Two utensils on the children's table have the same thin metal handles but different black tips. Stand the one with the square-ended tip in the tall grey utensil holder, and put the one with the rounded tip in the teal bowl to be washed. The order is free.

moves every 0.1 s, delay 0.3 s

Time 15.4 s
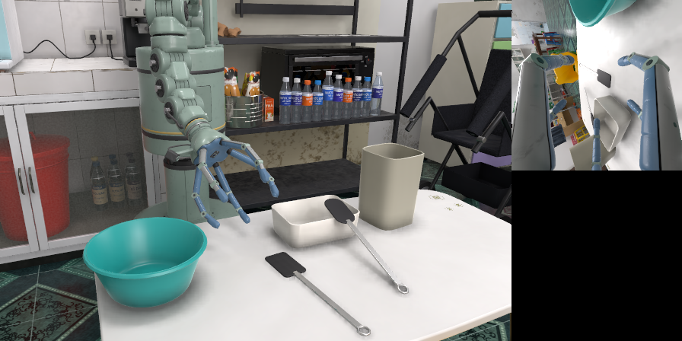C519 R496585445551554433552542574135t500425692i569478692m543559691r457559692l431477692e449493512

R522506473506504498500t500500499i508497499m505507499r495507499l492497499
R521506477503503498500m503504500
R519503480501502499500m502503500
R517503484500502499500r499501500
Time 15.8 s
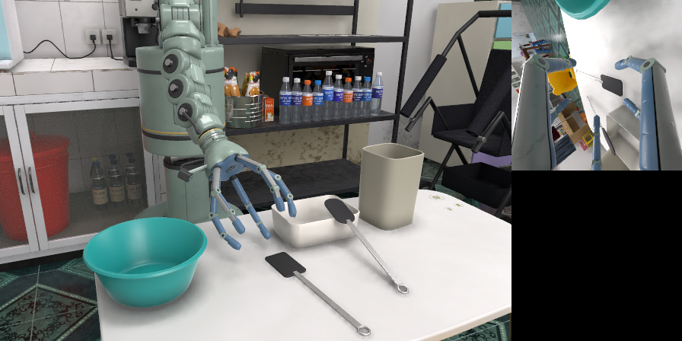C519 R506591430550562439560527576122t500430692i563480692m539553692r461553692l437480692e456501507

R513501485t500499500
R509503491
R506502493
hold
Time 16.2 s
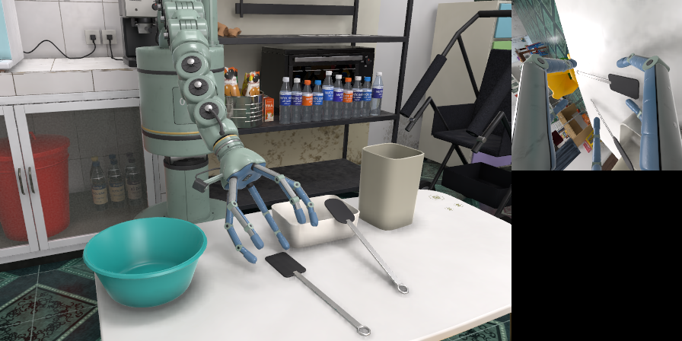C519 R513592422550562440562523575127t500430691i566478691m541557692r459556691l433478691e462507506

hold
hold
hold
R502502500
